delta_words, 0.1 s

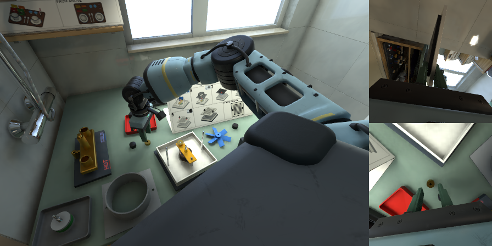R -154 501 461, 0 100 0, -19 0 -98, 36. L -417 533 -183, -16 0 99, -1 -100 0, 16. Base. Head -39 43. Camera 557, 0 69 73, 100 0 0

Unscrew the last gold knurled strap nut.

R right 7 up 26 near 2 cw 23 L right 0 tipaway 0 close 16 B500500500
